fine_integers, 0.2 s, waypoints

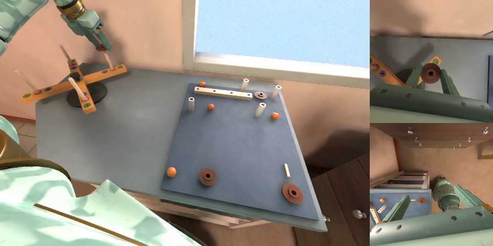R 390 -362 257, 0 0 -100, -84 -54 0, 110. L 514 600 178, 34 4 -94, 13 -99 0, 45. Base. Head 30 52. Camera 171 38 433, 53 31 -79, 50 -87 0
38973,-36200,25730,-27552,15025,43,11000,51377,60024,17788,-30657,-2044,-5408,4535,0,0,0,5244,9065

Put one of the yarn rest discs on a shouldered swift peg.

38963,-36213,25728,-27551,15026,46,11000,51336,59981,16834,-30651,-2048,-5422,3591,0,9,-2,5236,9065
